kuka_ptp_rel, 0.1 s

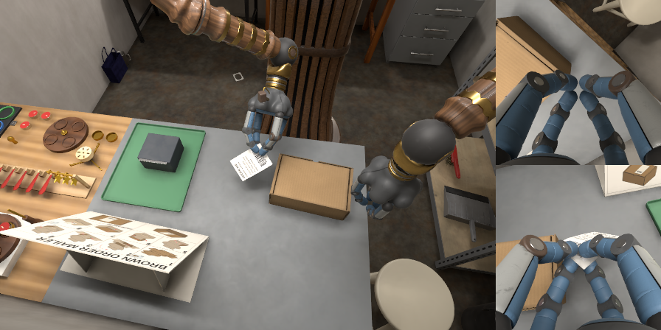R joints 22 97 -135 133 21 -91 -80, 612 -112 176, 78 -11 -61, -56 -56 -61, 6, tips 0 -14 177, 14 0 174, 2 11 179, -6 -1 178. L joints 33 104 -126 93 106 -54 -44, 726 208 164, 0 -1 -100, 8 100 -1, 12, tips 0 15 179, 15 0 178, 0 -16 179, -16 0 179. Torso joints 413. Base. Camera 1058 -45 862, -49 -12 -86, -18 98 -4

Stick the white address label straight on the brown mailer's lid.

R: PTP_REL {A1 1.80, A2 -0.95, A3 0.00, A4 0.58, A5 -4.56, A6 2.27, A7 -1.74}
R: GRIP(0.0)
L: PTP_REL {A1 0.03, A2 0.11, A3 0.07, A4 0.06, A5 0.07, A6 -0.07, A7 -0.01}
L: GRIP(12.2)
SET_torso({t1 -1.3})
